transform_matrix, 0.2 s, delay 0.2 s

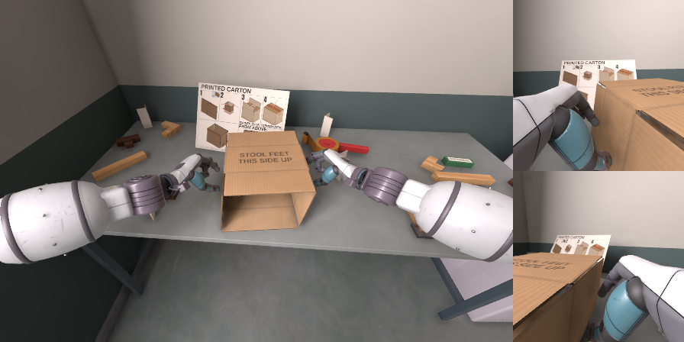R 724 -258 912, 37 55 -75, 92 -9 38, 34, tips 21 20 153, 21 96 155, 9 54 93. L 743 70 908, 26 -59 -76, -94 3 -34, 34, tips 21 -21 153, 21 -96 155, 9 -54 92. Base. Head -7 43. Camera 211 -10 1420, 73 -9 -68, -12 -99 0
right matrix: -0.141 0.919 0.368 0.724 0.829 -0.094 0.552 -0.258 0.542 0.383 -0.749 0.912; gripper: 0.034; thumb: 0.021 0.020 0.153; index: 0.021 0.096 0.155; middle: 0.009 0.054 0.093
left matrix: -0.227 -0.940 0.255 0.743 -0.805 0.033 -0.593 0.070 0.549 -0.340 -0.764 0.908; gripper: 0.034; thumb: 0.021 -0.021 0.153; index: 0.021 -0.096 0.155; middle: 0.009 -0.054 0.092
base: 0.000 0.000 0.000
head: -0.120 0.746

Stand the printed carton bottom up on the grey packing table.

right matrix: -0.141 0.918 0.370 0.725 0.830 -0.094 0.550 -0.233 0.540 0.385 -0.749 0.903; thumb: 0.021 0.021 0.153
left matrix: -0.226 -0.939 0.257 0.741 -0.805 0.031 -0.593 0.047 0.549 -0.341 -0.763 0.899; thumb: 0.022 -0.020 0.153
